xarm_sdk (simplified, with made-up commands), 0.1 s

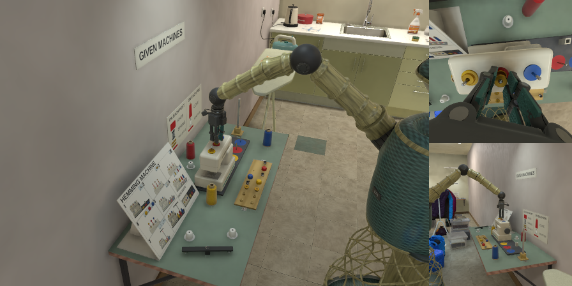R 783 -531 1006, 0 0 -100, -71 -70 0, 23. Base. Camera 921 980 1933, -7 -84 -54, -100 7 2
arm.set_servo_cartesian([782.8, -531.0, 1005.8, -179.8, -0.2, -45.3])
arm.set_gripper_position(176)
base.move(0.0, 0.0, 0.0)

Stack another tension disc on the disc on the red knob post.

arm.set_servo_cartesian([783.0, -531.5, 991.2, -179.8, -0.2, -45.3])
arm.set_gripper_position(1)
